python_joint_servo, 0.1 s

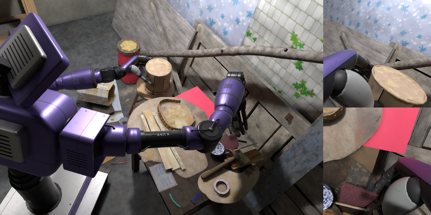R joints 95 72 -78 64 65 -102 -32, 589 -1017 620, -76 -45 -47, 50 5 -86, 22, tips 26 58 218, 37 106 219, 7 106 219, -22 107 213, -48 111 191. L joints 69 -7 -67 67 -10 -32 118, 948 -380 594, 24 -86 -46, -96 -17 -21, 160, tips 26 13 218, 36 -177 219, 7 -169 219, -22 -169 212, -48 -170 186. Torso joints 133. Camera -388 -710 1925, 61 10 -78, 26 -96 8
right.servo_j([1.653, 1.249, -1.366, 1.122, 1.130, -1.777, -0.555])
right.gripper.move(0.022)
right.move_thumb(0.026, 0.058, 0.218)
right.move_index(0.037, 0.106, 0.219)
right.move_middle(0.007, 0.106, 0.219)
right.move_ring(-0.022, 0.107, 0.213)
right.move_little(-0.048, 0.111, 0.191)
left.servo_j([1.211, -0.116, -1.174, 1.166, -0.169, -0.561, 2.066])
left.gripper.move(0.160)
left.move_thumb(0.026, 0.013, 0.218)
left.move_index(0.036, -0.177, 0.219)
left.move_middle(0.007, -0.169, 0.219)
left.move_ring(-0.022, -0.169, 0.212)
left.move_little(-0.048, -0.170, 0.186)
torso.move(0.133)

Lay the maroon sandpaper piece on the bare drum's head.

right.servo_j([1.658, 1.255, -1.361, 1.128, 1.130, -1.791, -0.555])
right.move_thumb(0.026, 0.057, 0.218)
right.move_index(0.037, 0.106, 0.220)
right.move_middle(0.007, 0.106, 0.220)
right.move_little(-0.048, 0.110, 0.191)
left.servo_j([1.207, -0.120, -1.170, 1.163, -0.184, -0.562, 2.070])
left.gripper.move(0.145)
left.move_thumb(0.025, 0.008, 0.219)
left.move_index(0.037, -0.173, 0.220)
